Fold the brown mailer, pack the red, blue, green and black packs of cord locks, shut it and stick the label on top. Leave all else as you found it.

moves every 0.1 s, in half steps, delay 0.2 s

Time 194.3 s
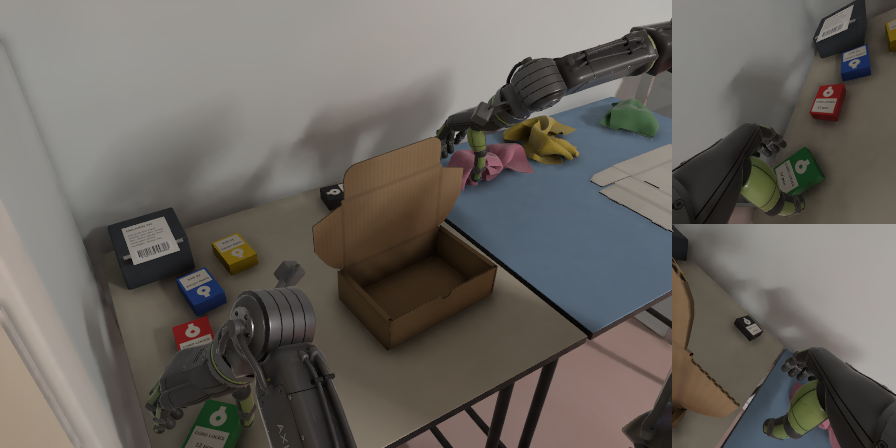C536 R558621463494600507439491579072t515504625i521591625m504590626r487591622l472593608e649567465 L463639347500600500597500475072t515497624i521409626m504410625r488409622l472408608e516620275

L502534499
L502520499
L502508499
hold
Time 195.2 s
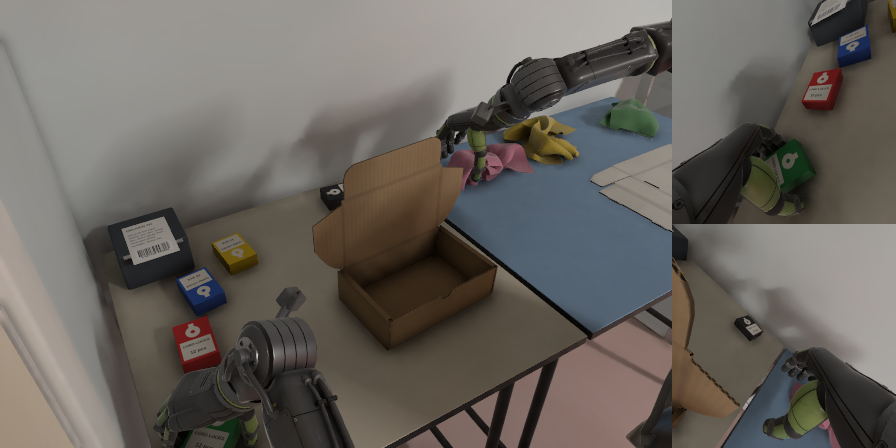C536 R558621463494600507439491579072t515504625i521591625m504590626r487591622l472593608e649567465 L462649347500600500597500476070t515496624i521410626m504411625r488410622l472409609e519623274

Lt500495500m500505500r500505500l500505500
Lt500495500i500504500m500505500r500505500l500506500
Lt500496500i500504500m500505500r500505500l500505500
Lt500501500i500504500m500505500r500505500l500505500
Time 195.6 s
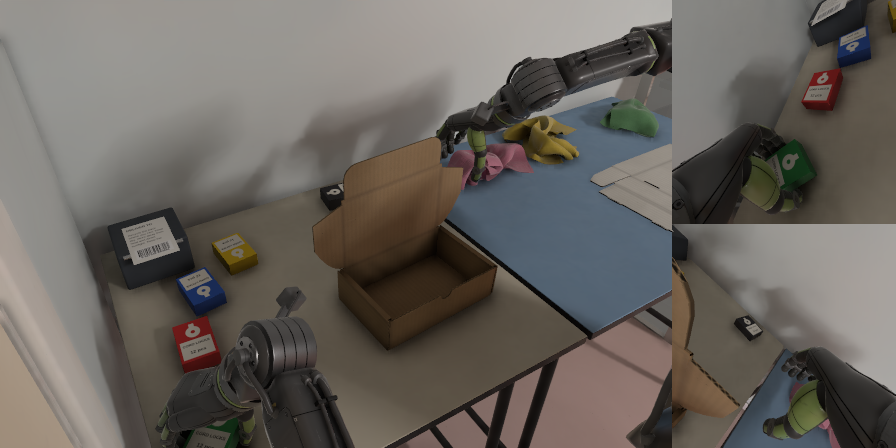C536 R558621463494600507439491579072t515504625i521591625m504590626r487591622l472593608e649567465 L462649347500600500597500476058t515489624i521415626m504418625r488417622l472417609e519623274

Li500504500m500499500r500505500l500505500
Li500505500r500499500l500505500
Li500505500m500498500l500505500
Li500505500l501500500
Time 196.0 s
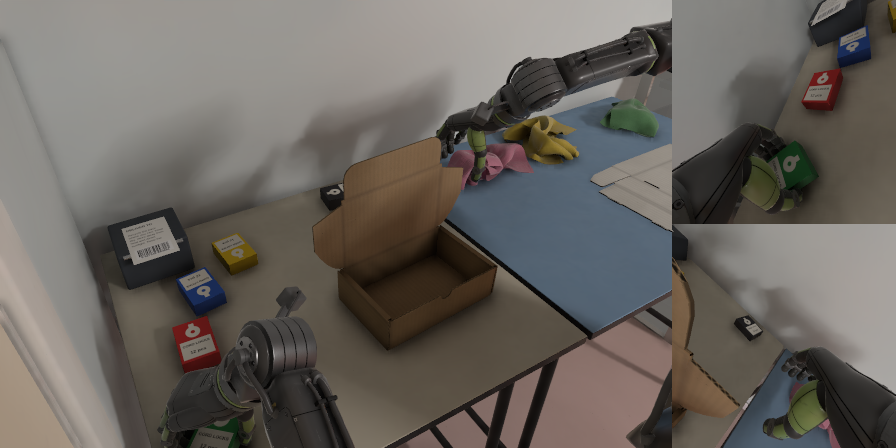C536 R558621463494600507439491579072t515504625i521591625m504590626r487591622l472593608e649567465 L462649347500600500597500476054t515489624i521420626m504421626r488423622l472424609e519623274

Lt500495500i500501500m500502500r500501500l501498500
Lt500489499i500503499m500503499r500501500
Lt500484499i500506499m500504499r500502500
Li500508499r500502500l500501500
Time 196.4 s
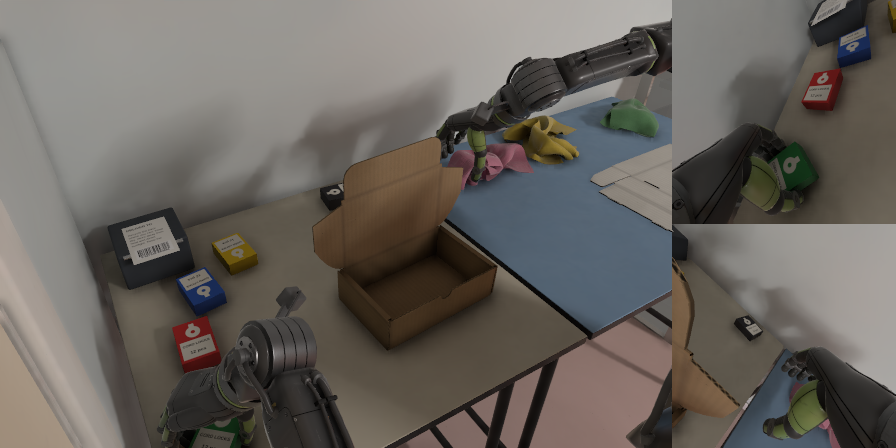C536 R558621463494600507439491579072t515504625i521591625m504590626r487591622l472593608e649567465 L462649347500600500597500476054t515490624i521423626m504420626r488421622l472425609e519623274

Li500510499m500504500
hold
Lt500487499r500502500l500502500
hold
hold
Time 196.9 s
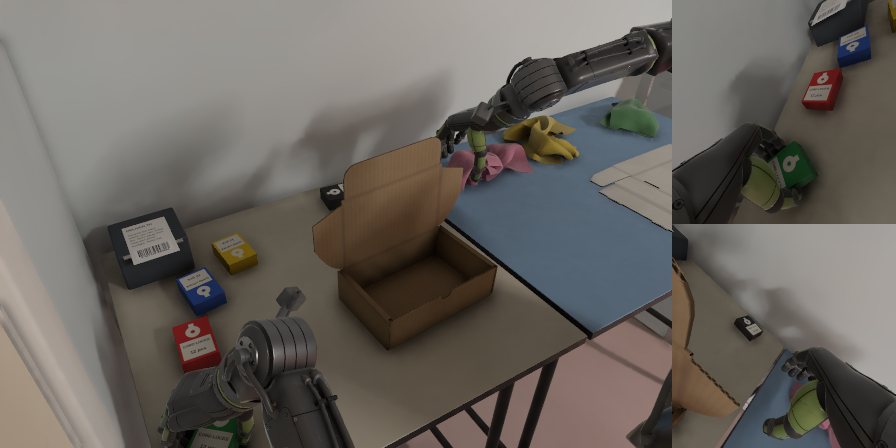C536 R558621463494600507439491579072t515504625i521591625m504590626r487591622l472593608e649567465 L462649347500600500597500476050t515488625i521423626m504423625r488423622l472425609e519623274

L502484501
L507468502
L519454513500504500500
L535450527500510500500
L554456546500514500500
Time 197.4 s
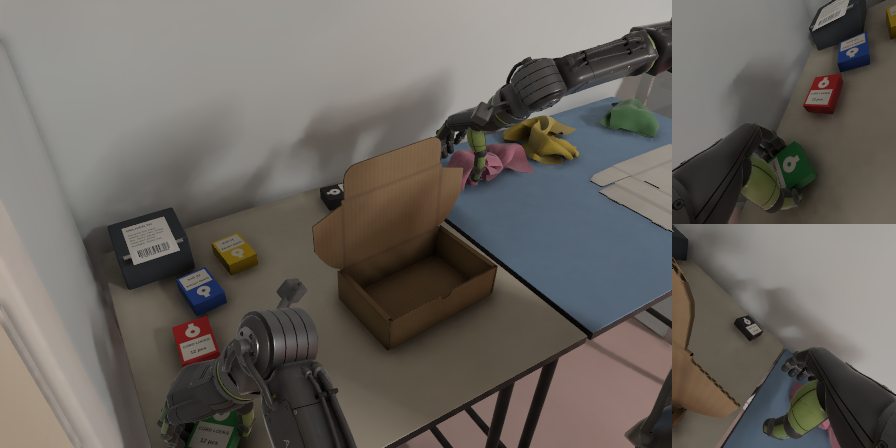C536 R558621463494600507439491579072t515504625i521591625m504590626r487591622l472593608e649567465 L463645347500600500597500475050t515488625i521423626m504423625r488423622l472425609e518622275

L568466559500518500500
L576472564500520500500
L578472564500520500500
L578472564500520500500
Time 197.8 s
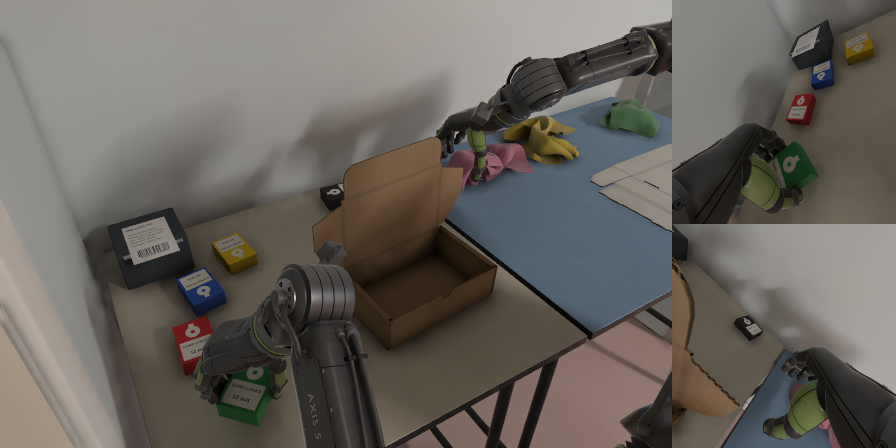C536 R558621463494600507439491579072t515504625i521591625m504590626r487591622l472593608e649567465 L475636357500600500593500464050t515488625i521423626m504423625r488423622l472425609e515622281

L578474564500520500500
L577474566500520500500
L577474566500520500500e486490565
L577478566499520498500e477470553
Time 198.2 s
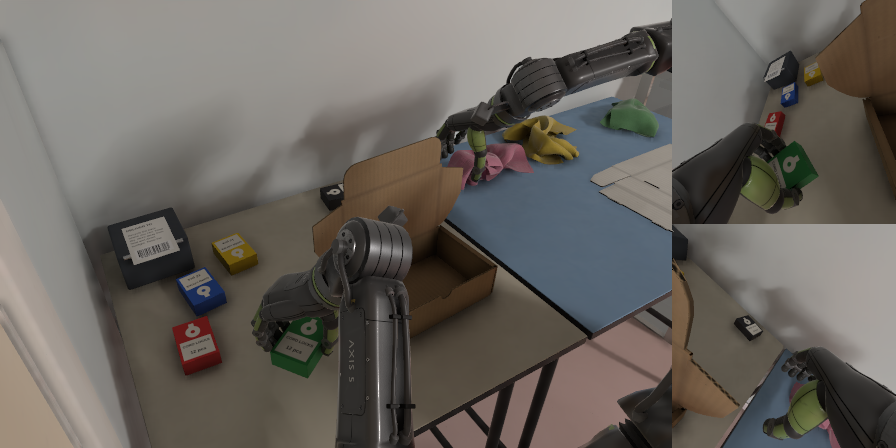C536 R558621463494600507439491579072t515504625i521591625m504590626r487591622l472593608e649567465 L492631371500600500587500451050t515488625i521423626m504423625r488423622l472425609e514624293

L578486564499522498500e472458546
L578496564502522499500e476456545
L579502566502520499500e488470556
L579504566501520498500t500485498l501502500e502490568
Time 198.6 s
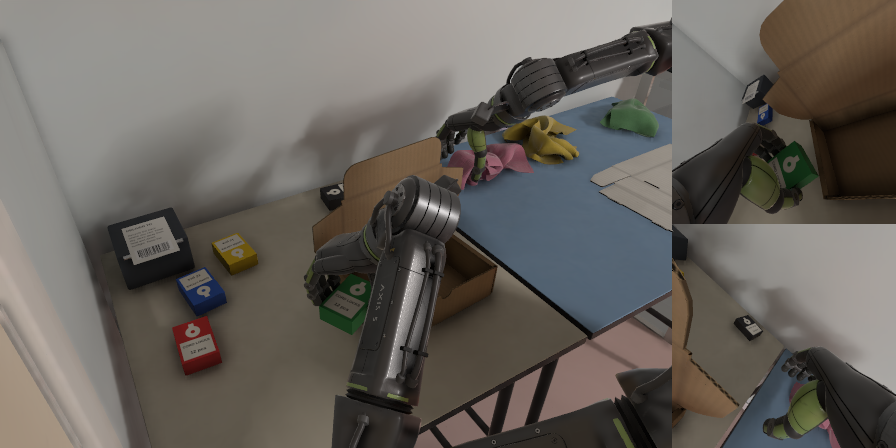C536 R558622463494600507439491579072t515504625i521591625m504590626r487591622l472593608e649567465 L511628387499600500577500436050t515488625i521423626m504423625r488423622l472425609e508617308

L579504566501520498500e515504575
L579506566500520500500e522506577
L579504566500520500500
L576504564500520500500
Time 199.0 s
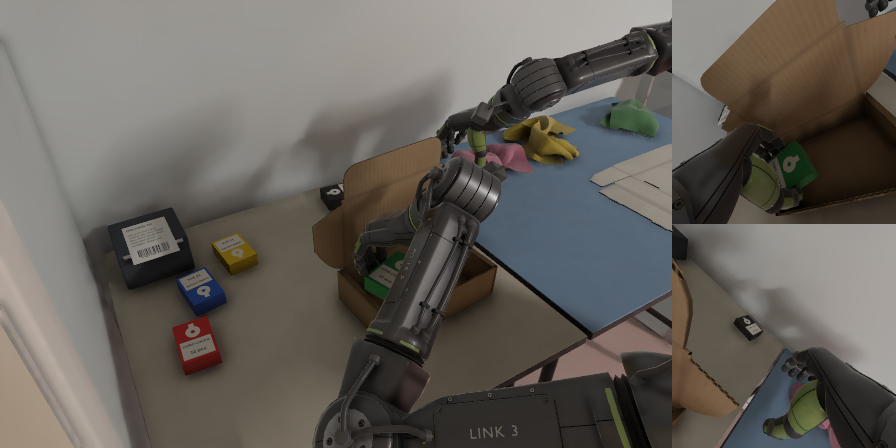C536 R558621463494600507439491579072t515504625i521591625m504590626r487591622l472593608e649567465 L526629400500600500568500427050t516488625i521423626m504423625r488423622l473425609e509616319

L573504559502518499500
L556502546502514499500
L539502530502510499500
L519500513
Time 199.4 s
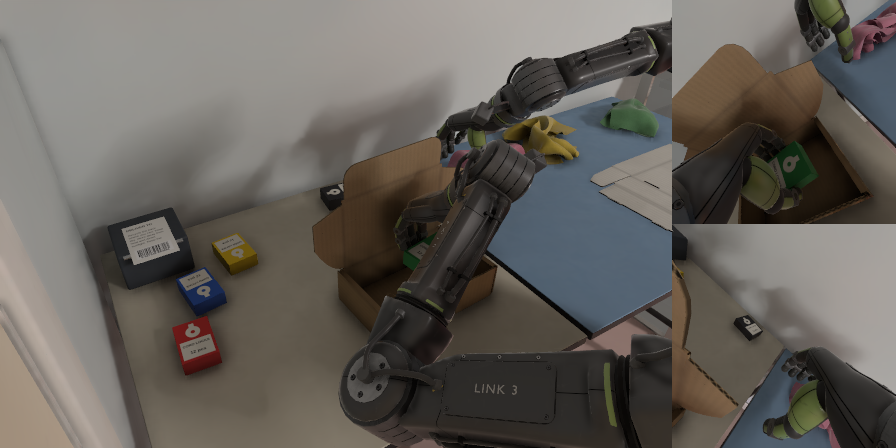C536 R558622463494600507439491579072t515504625i521591625m504590626r487591622l472593608e649567465 L542630413500600500557500418050t516488625i521423626m504423625r488423622l473425609e515617335

hold
hold
hold
hold
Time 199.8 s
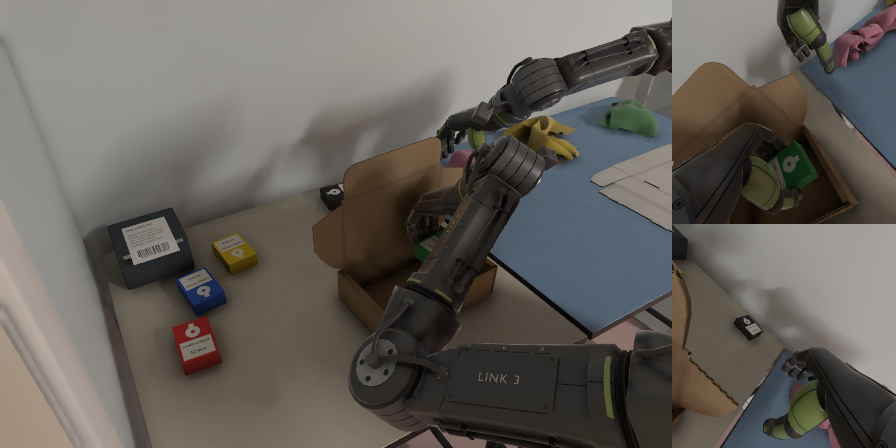C536 R558621463494600507439491579072t515504625i521591625m504590626r487591622l472593608e649567465 L546630416500600500555500416050t516488625i521423626m504423625r488423622l473425609e518617340

L499498496
L497498497
hold
L499498496
hold
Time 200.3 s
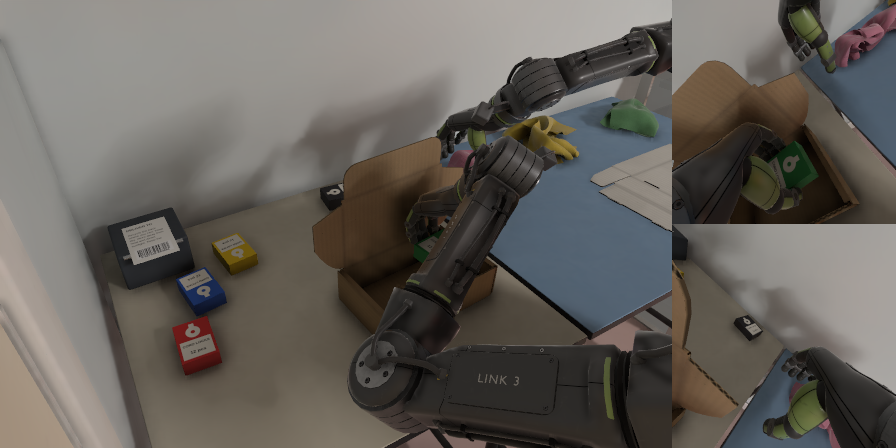C536 R558621463494600507439491579072t515504625i521591625m504590626r487591622l472593608e649567465 L545631416500600500555500416050t516488625i521423626m504423625r488423622l473425609e518617339

hold
L501510498
L501524498
L499544498
L499558498
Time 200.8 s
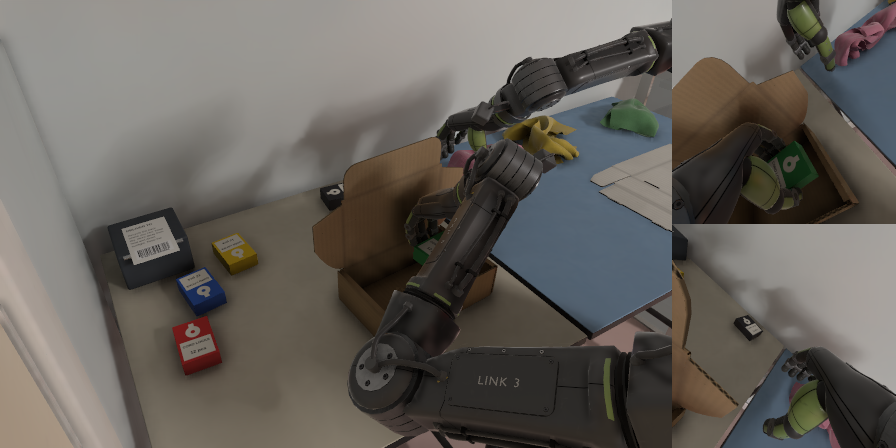C536 R558621463494600507439491579072t515504625i521591625m504590626r487591622l472593608e649567465 L545632416500600500555500416050t516488625i521423626m504423625r488423622l473425609e518617339

L499558498
L501550496e502516480
L501534498
L499518498t500489499i499507499m500502499l500501500
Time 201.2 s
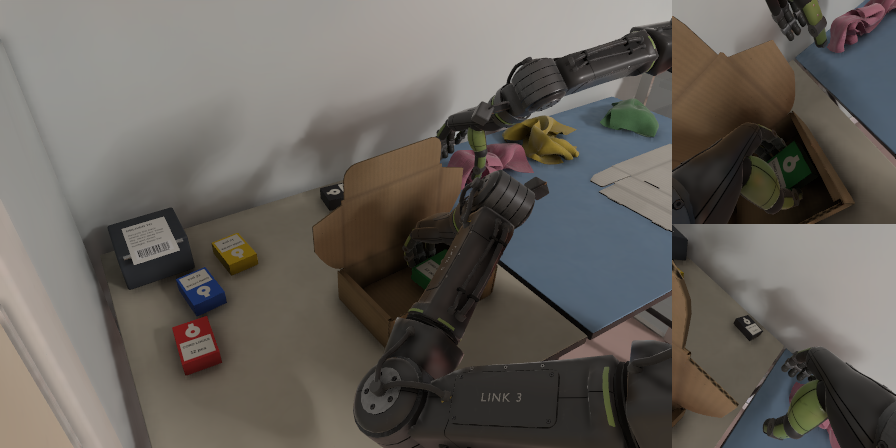C536 R558621463494600507439491579072t515504625i521591625m504590626r487591622l472593608e649567465 L545645416500600500555500416050t516488625i521423626m504423625r488423622l473425609e519624334

L499506498t500496500i500502500m500501500l500501500
Lt500501500i500499500m500499500r500499500l500499500
Lt500503500i500497500m500496500r500496500l500496500
Lt500504500i500495500m500494500r500494500l500494500
Lt500506500i500492500m500493500r500491500l501490500
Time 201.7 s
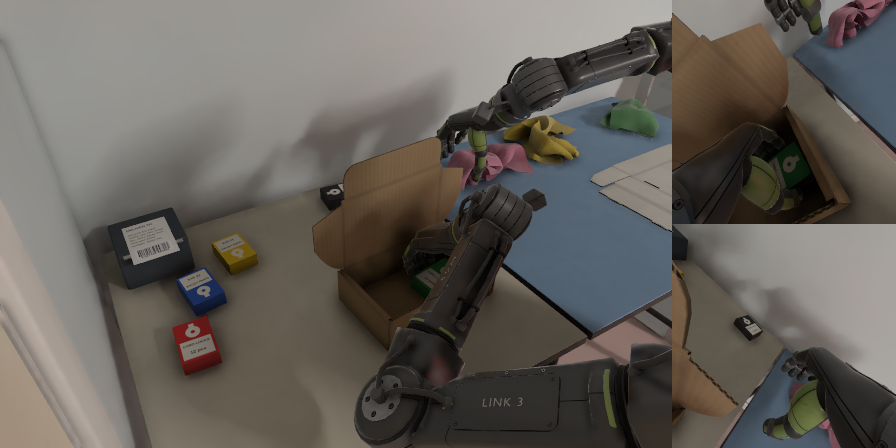C536 R558621463494600507439491579072t515504625i521591625m504590626r487591622l472593608e649567465 L545648416500600500555500416052t516489625i521422626m504422625r488423622l472425609e519624333

Lt500502500i500494500r500494500l501493500
hold
Lt499498500l500498500
hold
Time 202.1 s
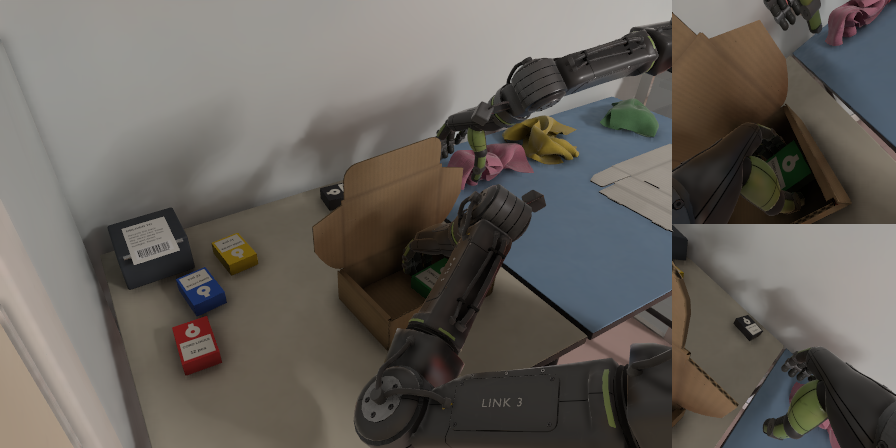C536 R558622463494600507439491579072t515504625i521591625m504590626r487591622l472593608e649567465 L545648416500600500555500416064t516494625i521414626m504415625r488414622l473415609e519624332

Ll499498500
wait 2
L501480498
L499460498
L496438495i500501500
L491424490500496500500
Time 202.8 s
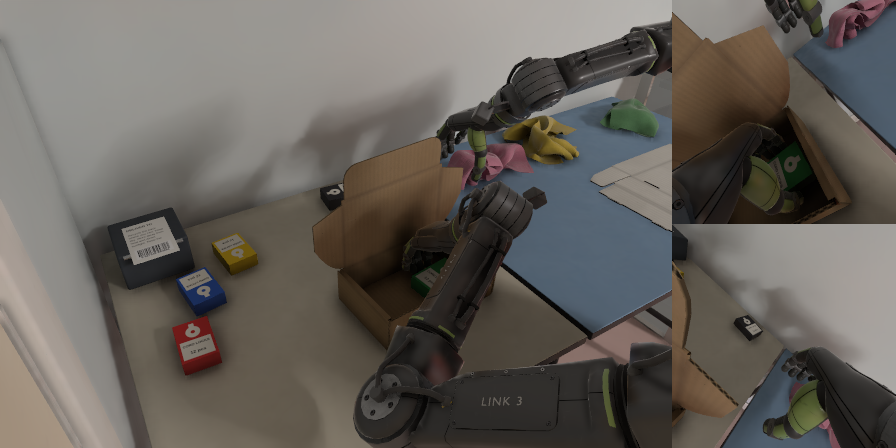C536 R558621463494600507439491579072t515504625i521591625m504590626r487591622l472593608e649567465 L545646416500600500555500416063t515492625i521414626m504414625r488414622l472412609e519624333

L473430479500486500500
L452448467500478500500e476472489
L433466454500470500500e460458464
L421476447500464500500e449440449
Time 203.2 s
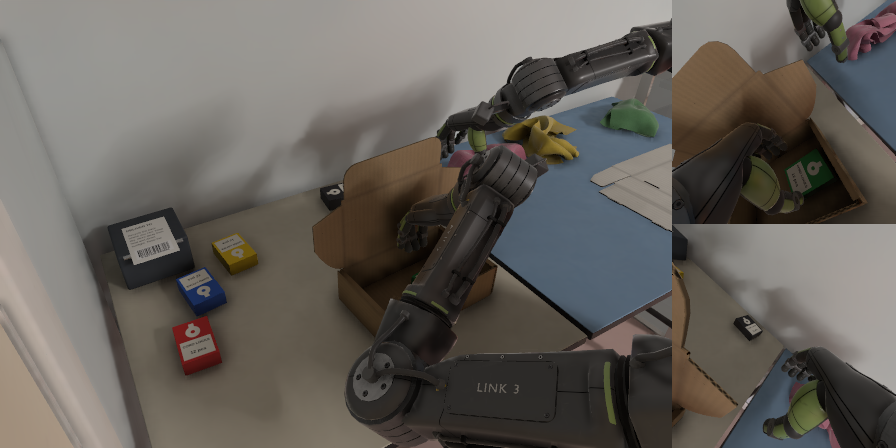C536 R558622463494600507439491579072t515504625i521591625m504590626r487591622l472593608e649567465 L541632413500600500560500420063t515492625i521414626m504414625r488414622l472412609e517618336

L418480446500462500500e448430441
L418480446500464500500t500502500i500498500m500498500r500498500l500499500e453426437
L420478445500464500500e462428438
L420480445500462500500l500499500e474442443
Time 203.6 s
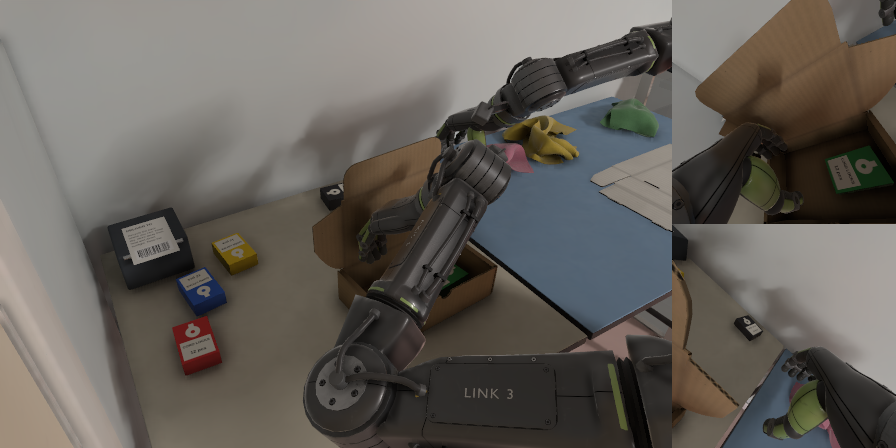C536 R558621463494600507439491579072t515504625i521591625m504590626r487591622l472593608e649567465 L524627402500600500579500439063t515492625i521414626m504414625r488414622l472412609e507607326

L418484450500462500500e482454449
L415490455500464500500e488472455
L412502466500464500500
L411512477500462500500
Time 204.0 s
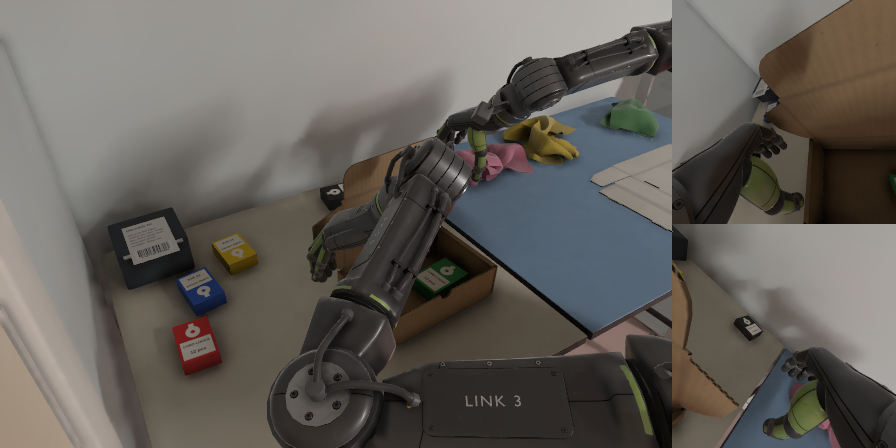C536 R558621463494600507439491579072t515504625i521591625m504590626r487591622l472593608e649567465 L506624392500600501593500463066t515494625i521413626m504413625r488412622l472410609e501594314

L409520484498462501500
L408524486498464501500t500502500i500498500m500498500r500498500l500498499
L409526488501464502500
L407526489501462502500
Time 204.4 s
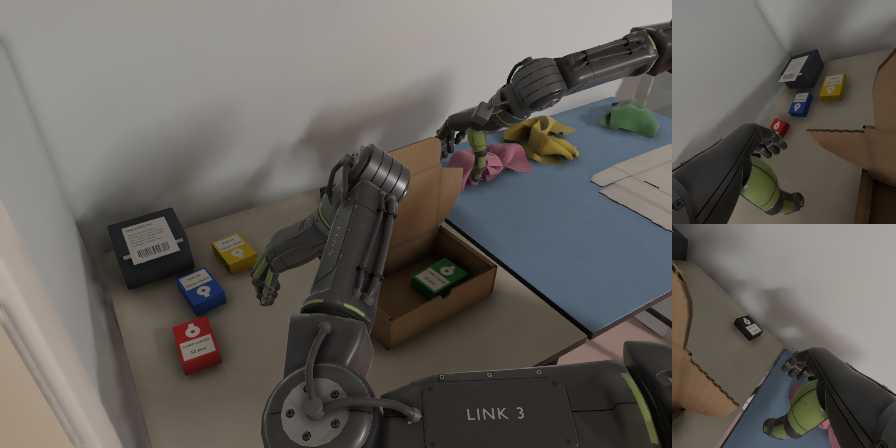C536 R558621463494600507439491579072t515504625i521591625m504590626r487591622l472593608e649568465 L486627387501600500599499490066t515494625i521413626m504412625r488412622l472410609e500594309

L407526489501462502500
L409524488501464502500e503496530
L411524490501464502500
L415522490501466502500
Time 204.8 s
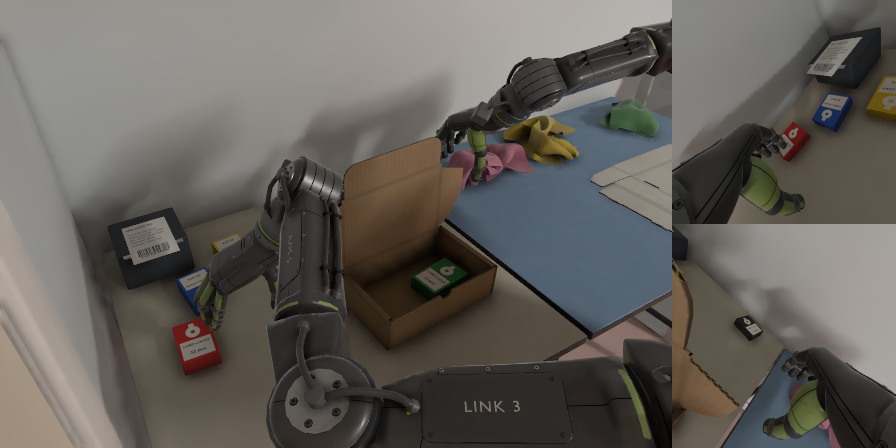C536 R558621463494600507439491579072t515504625i521591625m504590626r487591622l472593608e649568465 L466633385501600500598500518070t515496625i521411626m504411625r487410622l473412610e501595313

L434518491500474500500
L456510495501482502500
L479502498501490502500
L494498500
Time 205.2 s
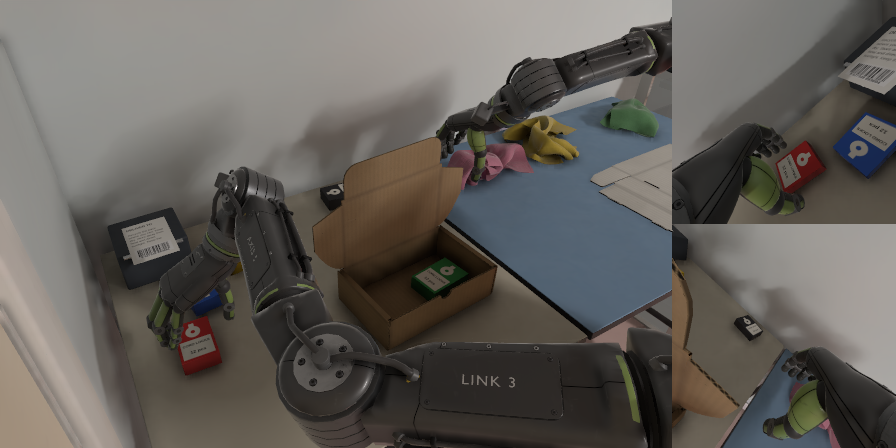C536 R558622463494600507439491579072t515504625i521591625m504590626r487591622l472593608e649567465 L448638384501600500592499540070t515496625i521411626m504411625r487410622l473412610e502594322

hold
hold
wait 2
L502498499
L504498501
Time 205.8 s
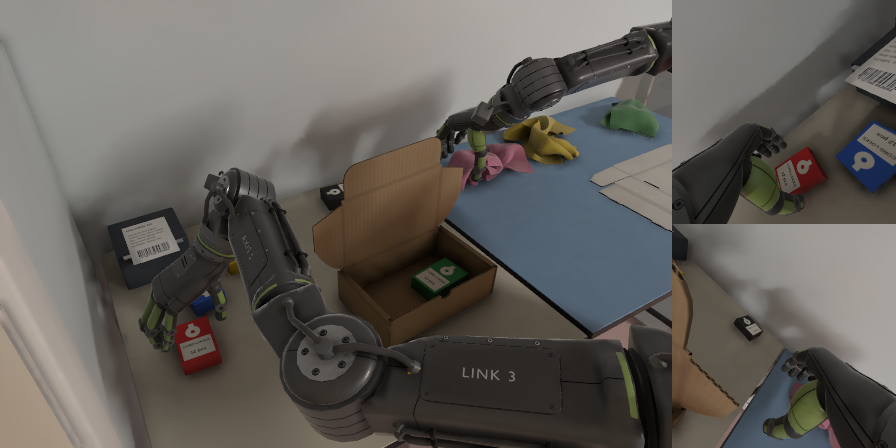C536 R558621463494600507439491579072t515504625i521591625m504590626r487591622l472593608e649567465 L447638384500600500591500542070t515496625i521411626m504411625r487410622l473412610e503594323

hold
hold
hold
L499510498
L499524498
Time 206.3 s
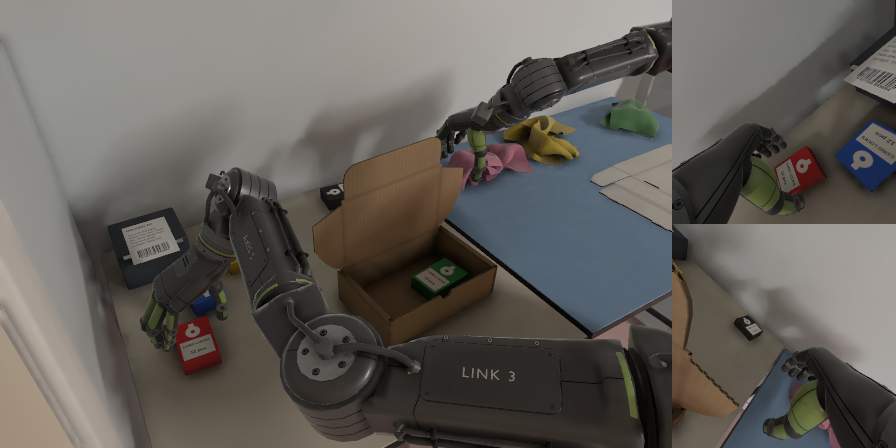C536 R558621463494600507439491579072t515504625i521591625m504590626r487591622l472593608e649567465 L448638384500600500591500542070t515496625i521411626m504411625r487410622l473412610e503594324

L500538500
L500542500
L499534498
L499520498
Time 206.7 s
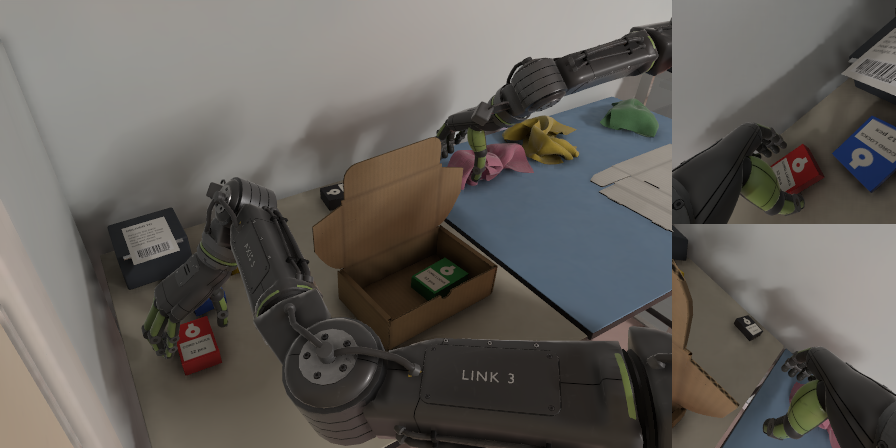C536 R558621463494600507439491579072t515504625i521591625m504590626r487591622l472593608e649567465 L447645384500600500591500541070t515496625i521411626m504411625r487410622l473412610e504597324

hold
L502500499
Lt500496500i500503500m500505500r500504500l500502500
Ll500502500
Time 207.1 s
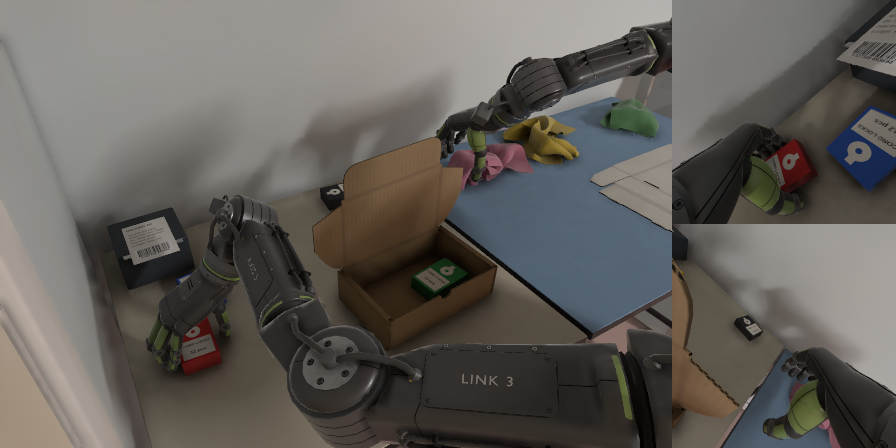C536 R558621463494600507439491579072t515504625i521591625m504590626r487591622l472593608e649567465 L447649384500600500591500541070t515496625i521411626m504411625r487410622l473412610e504599324

Lt500496500i500503500m500505500r500504500l499501499
Lt500496500i500503500m500505500r500505500l499498499
Li500504500m500505500r500505500l499497498
Lt500496500m500505500r500505500l499496498
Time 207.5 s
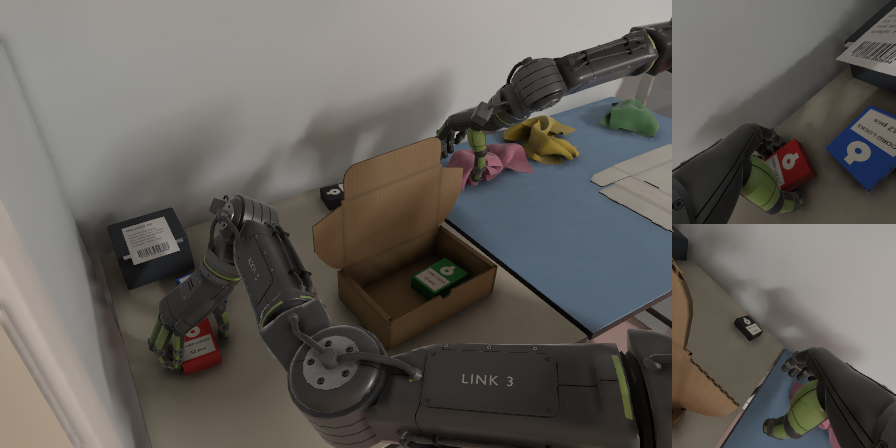C536 R558621463494600507439491579072t515504625i521591625m504590626r487591622l472593608e649567465 L447649384500600500591500541062t515492625i521414626m504416625r488415622l473418611e504599324

Lt500496500i500504500m500505500r500505500l499492498
Lt500496500i500504500m500505500r500505500
Lt500501500i500504500m500499500r500505500
Li500505500m500499500r500505500
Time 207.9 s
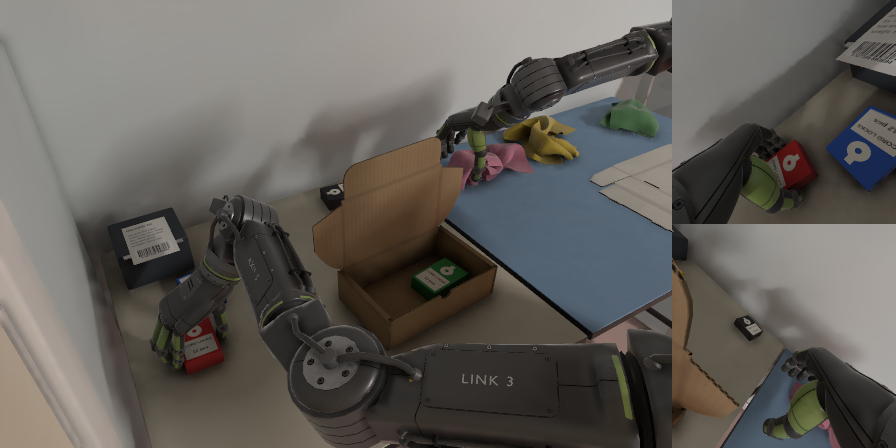C536 R558621463494600507439491579072t515504625i521591625m504590626r487591622l472593608e649567465 L447649384500600500591500541054t515489625i521418626m504421625r488420622l473416611e504599324

Li500505500r500500499
Li500506500
Lt500494500i500501500m500502500r500501500
Lt501488499i500503499m500503499r500501500
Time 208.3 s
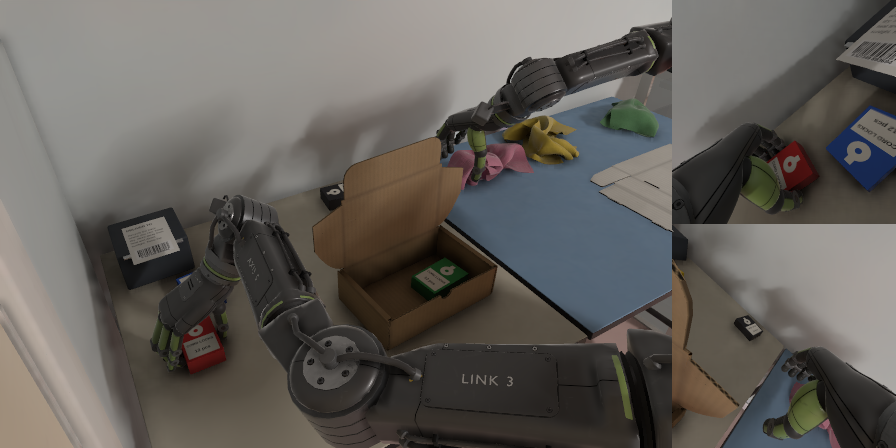C536 R558621463494600507439491579072t515504625i521591625m504590626r487591622l472593608e649567465 L447649384500600500591500541054t515491625i521423626m504421626r487424622l472410609e504599324

Lt501484499i500505499m500504499
Lt501487499i500507499r500502500
Lt500487499i500510499m500504500
hold
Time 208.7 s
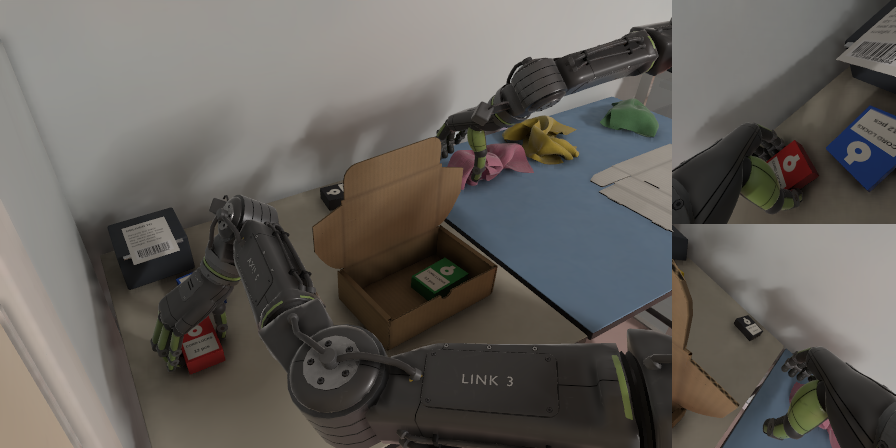C536 R558621463494600507439491579072t515504625i521591625m504590626r487591622l472593608e649567465 L447649384500600500591500541050t516488625i521422626m504422625r487423622l472410609e504599324

Lm500504499
L501494498t500486498r500503499
L501482498
L502462499500502500500
L507436502500510500500e491470490
L514414504500518500500e488460481
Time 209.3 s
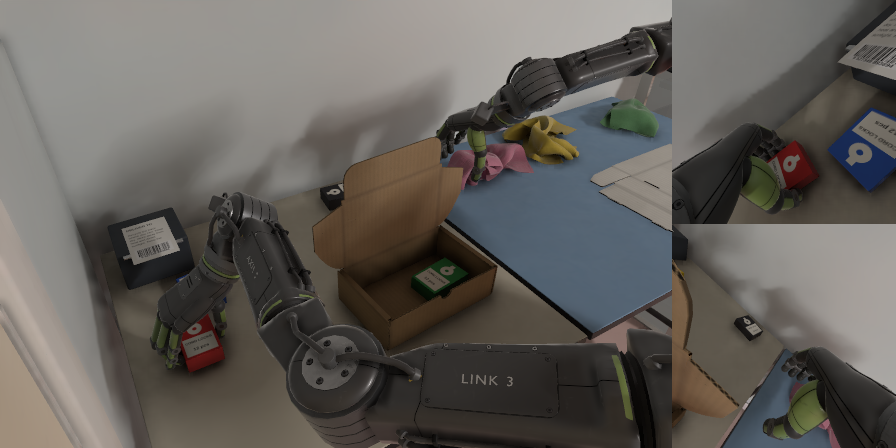C536 R558621463494600507439491579072t515504625i521591625m504590626r487591622l472593608e649567465 L447647384500600500591500541050t515488624i521424626m504424625r487424621l472410609e504598324

L518402505500528500500e487458473
L523398508500534500500
L523396508500538500500
L524396509502538499500
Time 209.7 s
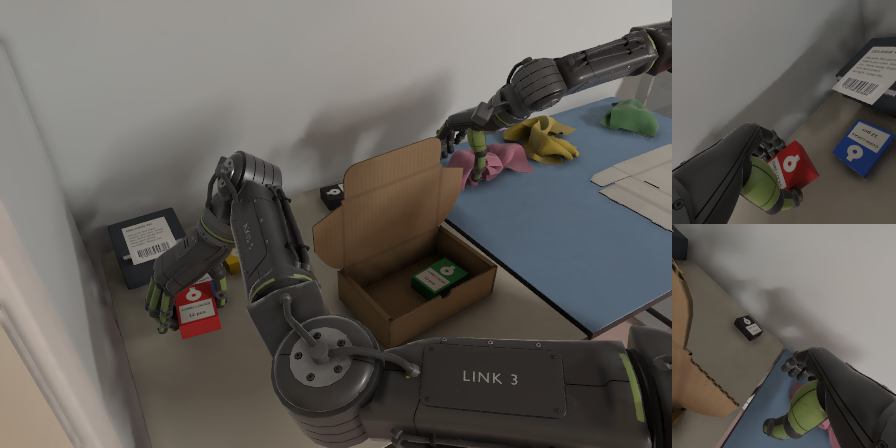C536 R558621463494600507439491579072t515504625i521591625m504590626r487591622l472593608e649567465 L450629385500600500596500526050t515488624i521424626m504424625r487424621l472410609e501591320

L526398509502538499500
L526398509500538500500
L530402508500538500500e499454490
L536410508500534500500
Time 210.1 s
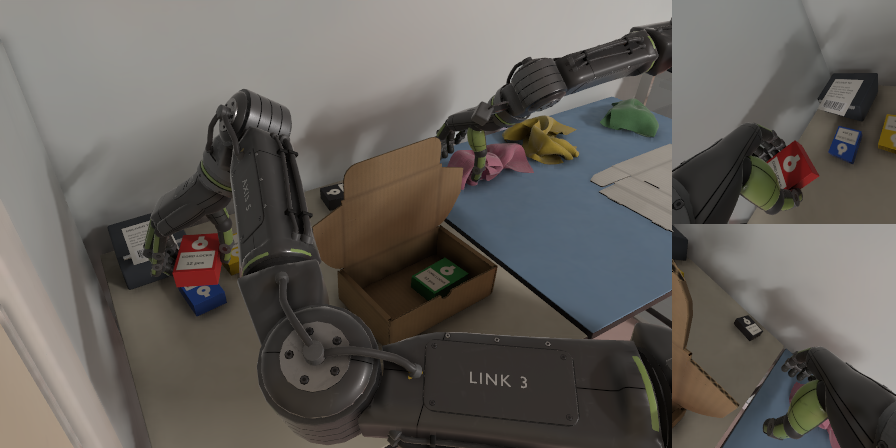C536 R558621463494600507439491579072t515504625i521591625m504590626r487591622l472593608e649567465 L455607387500600500600500498050t515488624i521424626m504424625r487424621l472410609e500583315

L554436506500528500500
L578462508500520500500
L594486507500514500500
L605496508500510500500e500498500
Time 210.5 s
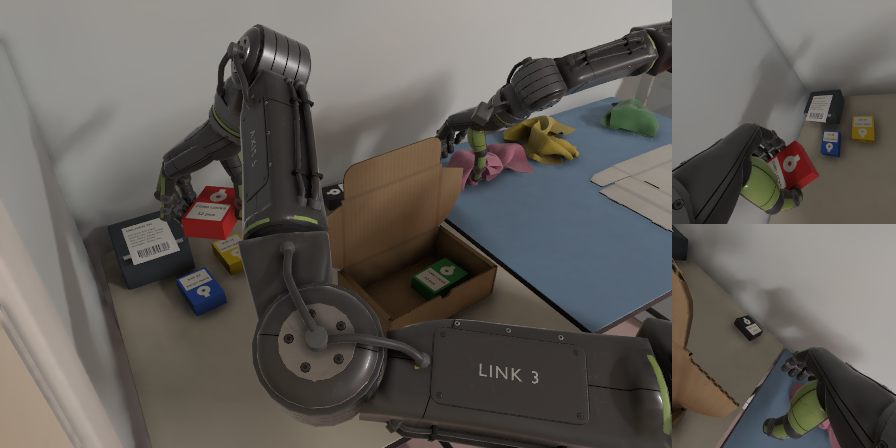C536 R558621463494600507439491579072t515504625i521591625m504590626r487591622l472593608e649567465 L465591389500600500597500475050t515488624i521424626m504424625r487424621l472410609e500575313

L609502506499508498500e501482496
L609502508499510498500e503462495
L609500508502510499500e506450498
L611502508502508499500e509444503
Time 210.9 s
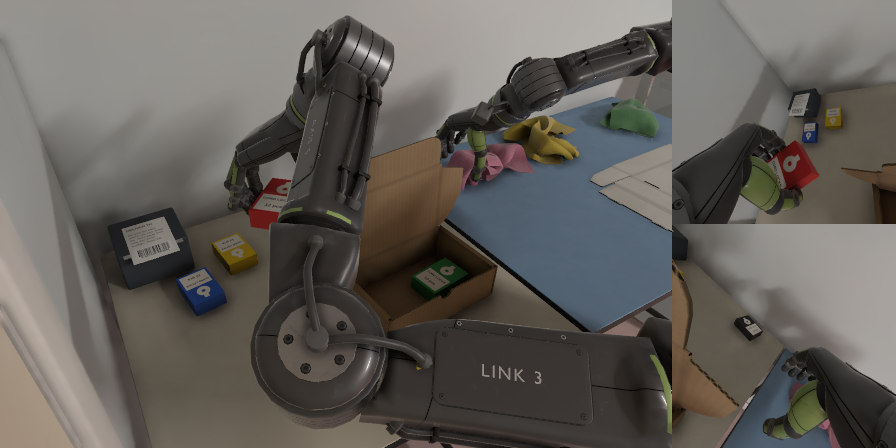C536 R558621463494600507439491579072t515504625i521591625m504590626r487591622l472593608e649567465 L487590390499600500594500467050t515488624i521424626m504424625r487424621l472410609e499573312

L609504508499508498500e514436512
L605506508499510498500e516440518
L587522511499516498500e510470520
L565544514499522498500e501504518
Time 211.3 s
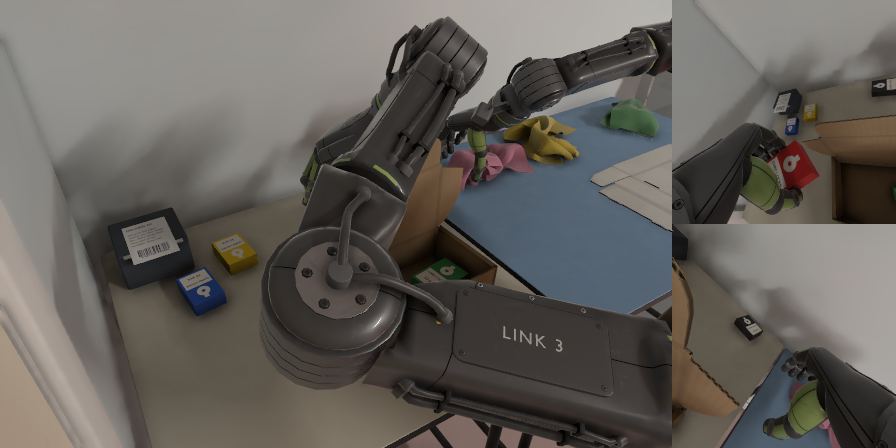C536 R558621463494600507439491579072t515504625i521591625m504590626r487591622l472593608e649567465 L510591392499600500592501461050t515488624i521424626m504424625r487424621l472410609e501562313

L537566520499530498500
L520580523500536500500
L511590524500538500500
L511590522502538499500
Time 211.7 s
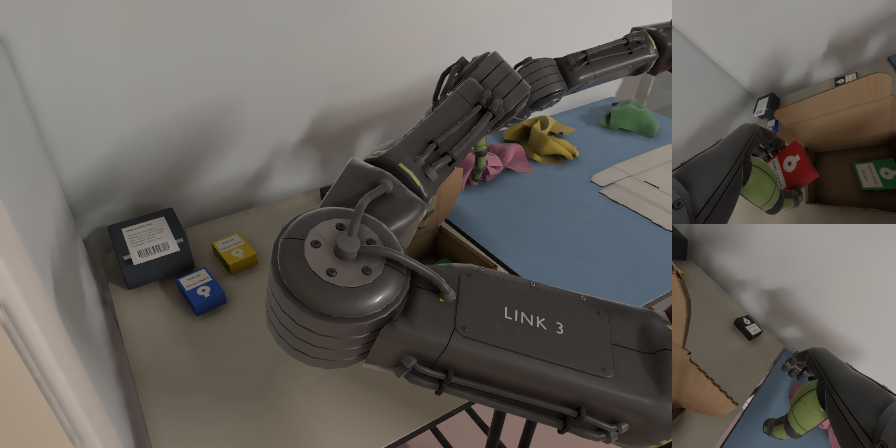C536 R558621463494600507439491579072t515504625i521591625m504590626r487591622l472593608e649567465 L522602396500600500583500444050t515488624i521424626m504424625r487424621l472410609e502560316

L511588522502538499500
L511584522500534500500
L507566517500528500500
L505542511502518499500
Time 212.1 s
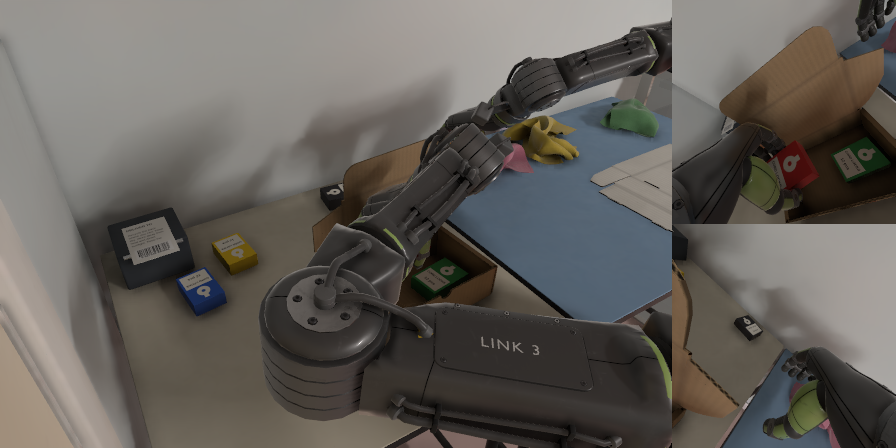C536 R558621463494600507439491579072t515504625i521591625m504590626r487591622l472593608e649567465 L525622401500600500564500423050t515488624i521424626m504424625r487424621l472410609e500573315

L501520504502508499500
hold
L501498498
hold
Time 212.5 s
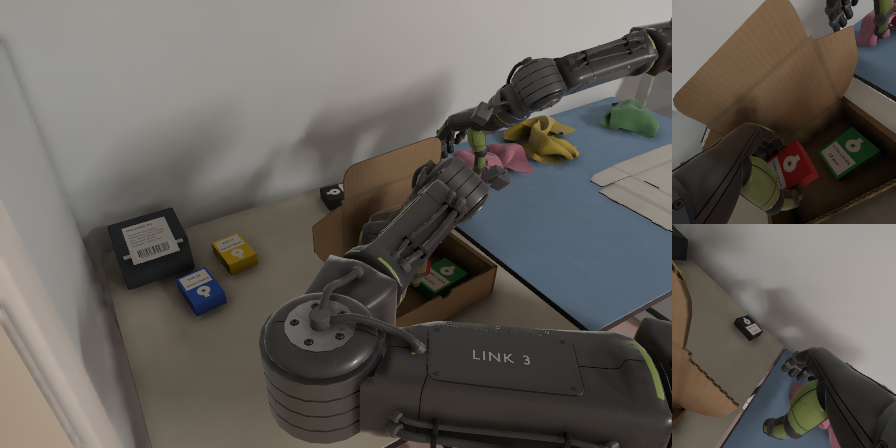C536 R558621463494600507439491579072t515504625i521591625m504590626r487591622l472593608e649567465 L525631403500600500555500416050t515488624i521424626m504424625r487424621l472410609e500580315

L501500498
L500510500
L500524500
L499542498501502502500t499486499m501502500r501502500
L501556496
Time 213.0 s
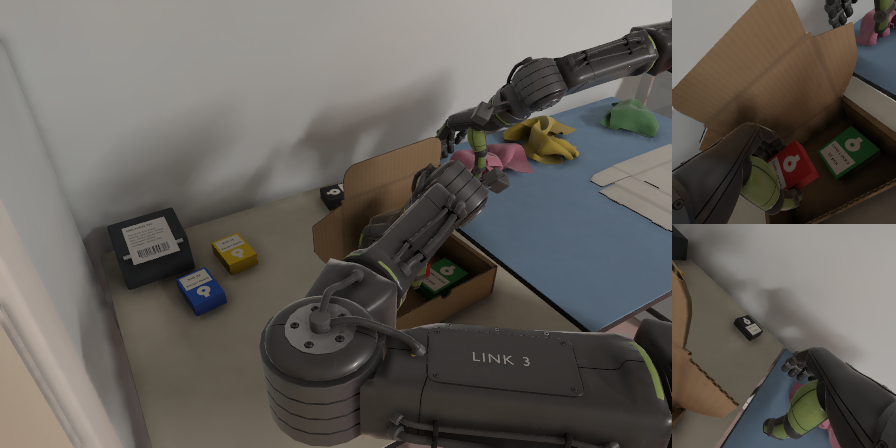C536 R558621463494600507439491579072t515504625i521591625m504590626r487591622l472593608e649567465 L525632403500600500555500416050t515488624i521424626m504424625r487424621l472410609e500580315

L501558498
L501550498
L499534498
L499518498t500489499i499506499r500502500
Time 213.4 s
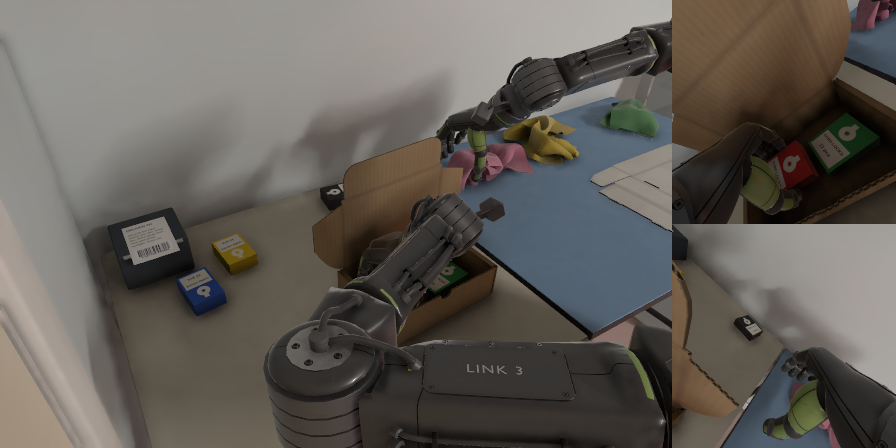C536 R558621463494600507439491579072t515504625i521591625m504590626r487591622l472593608e649567465 L525644403500600500554500416050t515488624i521424626m505423625r488424621l472410609e500587315

L502506499t500496500i500502500m500501500r500501500
Lt500501500i500499500m500499500r500499500l500499500
Lt500503500i500497500m500497500r500497500l500497499
L499498498t500505500i500495500m500495500r500495500l500495498
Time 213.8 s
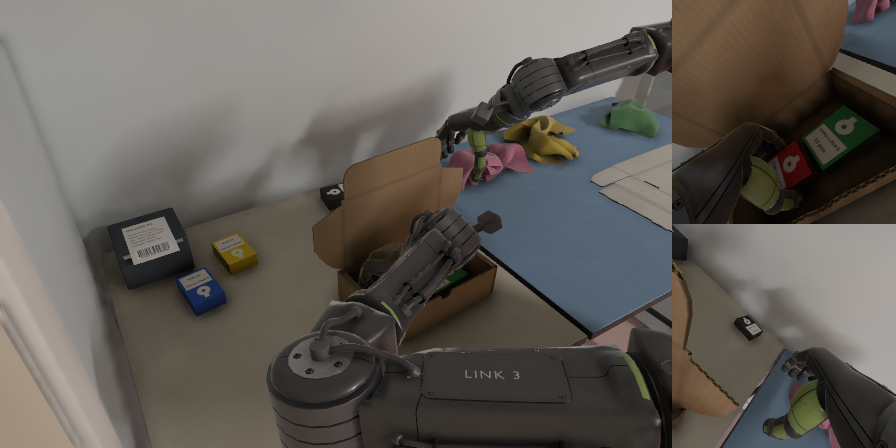C536 R558621463494600507439491579072t515504625i521591625m504590626r487591622l472593608e649567465 L525648403500600500554500416052t515490625i521423626m505423625r488423622l472410609e500590315

Lt500506500i500491500m500492500r500491500
Lt500502500i500493500l499500500
Lt500498500i500497500l500503501
Ll500504501
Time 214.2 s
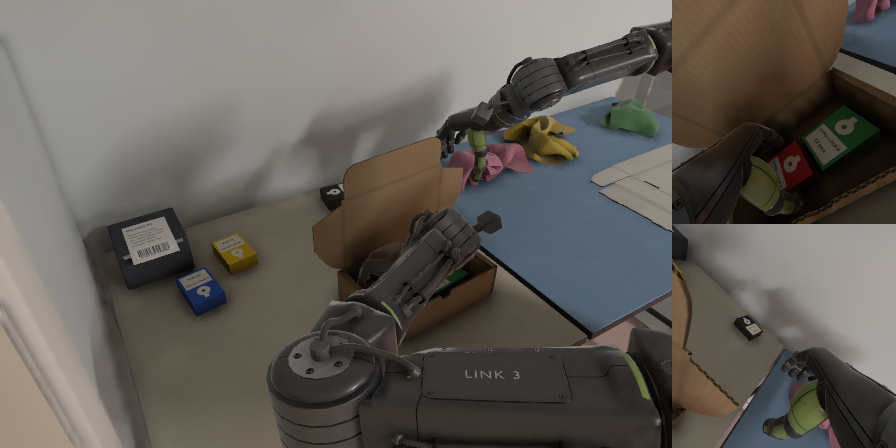C536 R558621463494600507439491579072t515504625i521591625m504590626r487591622l472593608e649567465 L525648403500600500554500416064t515495625i521415626m505416626r488416622l473407608e500590315

hold
hold
R485496505500502500500 L501482498m499500500l499499500
R464496511497504503500 L501460498e499474502
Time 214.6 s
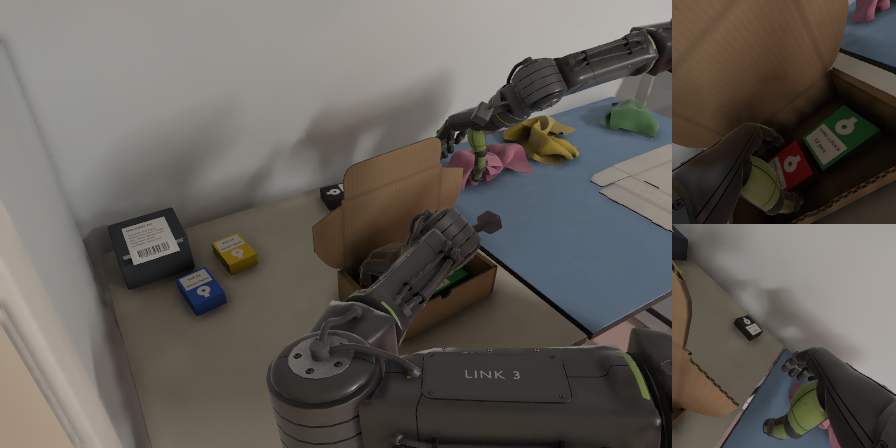C536 R558621463494600507439491579072t515504625i521591625m504590626r487591622l472593608e649567465 L525648403500600500554500416063t515492625i521414626m505414625r488414622l473414610e500590315

R438496521494508506500 L501434498e496456499
R419496529492512507500 L502414499500504500500l500498499
R409496530492512507500 L505402496499510504500
R406498533492512509500e421506482 L508396493500516508500
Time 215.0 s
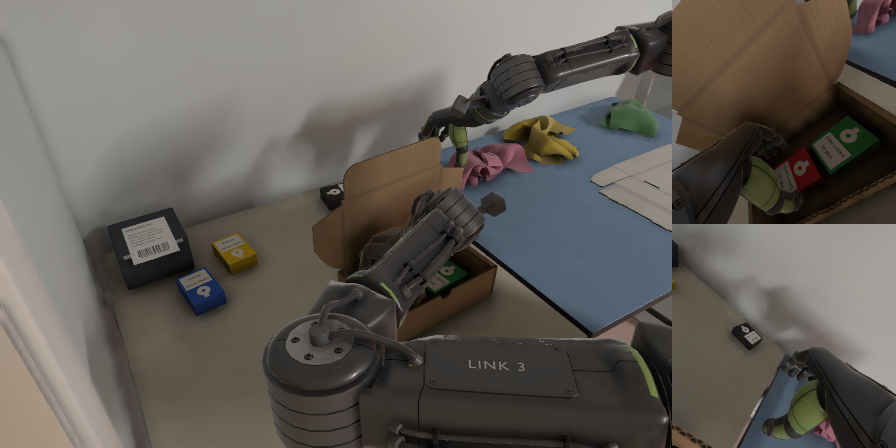C536 R548621467492600504443492582072t515504625i521591625m504590626r487591622l472593608e642567464 L525638403500600500554501416063t515492625i521414626m504414625r488414622l472413610e500585315

R408512533492512509500e422512478 L512394492499522511500l500499500
R411524531492514509500e421526474 L514394491499526511500l500499500
R413536531491514511500e422534470 L514394491500526513500
R415544530491514511500e417540463 L512396492500526513500l499498499
